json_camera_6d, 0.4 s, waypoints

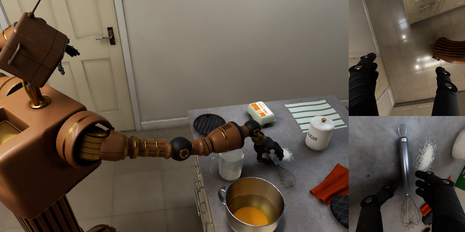R 470 201 1533, 56 63 55, 81 -57 -17, 38, tips 0 -29 145, 23 27 146, 0 27 146, -23 27 146. L -560 -284 1696, 40 65 64, -22 75 -62, 126, tips 0 76 145, 23 -74 147, 0 -74 147, -23 -74 147. Camera 1193, -5 -77 -64
{"right": {"position": [0.470, 0.201, 1.533], "rotation": [-0.200, -0.537, 0.819, 0.807, -0.565, -0.173], "gripper": 0.038, "thumb": [0.000, -0.029, 0.145], "index": [0.023, 0.027, 0.146], "middle": [0.000, 0.027, 0.146], "ring": [-0.023, 0.027, 0.146]}, "left": {"position": [-0.560, -0.284, 1.696], "rotation": [0.889, -0.104, -0.445, -0.224, 0.750, -0.622], "gripper": 0.126, "thumb": [0.000, 0.076, 0.145], "index": [0.023, -0.074, 0.147], "middle": [0.000, -0.074, 0.147], "ring": [-0.023, -0.074, 0.147]}}

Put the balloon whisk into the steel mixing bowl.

{"right": {"position": [0.471, 0.206, 1.538], "rotation": [-0.201, -0.537, 0.820, 0.806, -0.566, -0.173], "gripper": 0.038, "thumb": [0.000, -0.029, 0.145], "index": [0.023, 0.027, 0.146], "middle": [0.000, 0.027, 0.146], "ring": [-0.023, 0.027, 0.146]}, "left": {"position": [-0.560, -0.284, 1.696], "rotation": [0.889, -0.104, -0.445, -0.224, 0.750, -0.622], "gripper": 0.126, "thumb": [0.000, 0.076, 0.145], "index": [0.023, -0.074, 0.147], "middle": [0.000, -0.074, 0.147], "ring": [-0.023, -0.074, 0.147]}}
